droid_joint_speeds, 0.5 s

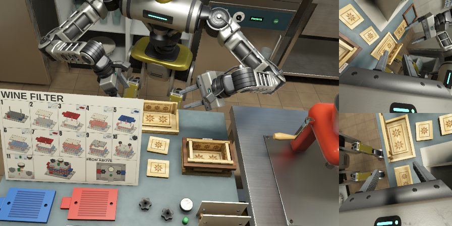R joints 56 31 -50 113 -94 95 -33, 368 -36 119, -12 47 -87, 97 26 0, 92. L joints 55 57 -31 105 -65 93 9, 404 189 219, -5 -71 -70, -60 -54 59, 38. Torso joints 403. Base. Camera 1053 222 883, -65 -8 -76, -25 96 12

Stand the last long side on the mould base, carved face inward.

[-0.17, 0.41, 0.15, -0.27, 0.14, -0.04, -0.66, 0.17, 0.00, 0.00, 0.00, 0.00, 0.00, 0.00, 0.00, 0.65, 0.000, 0.000, 0.000, 0.000]
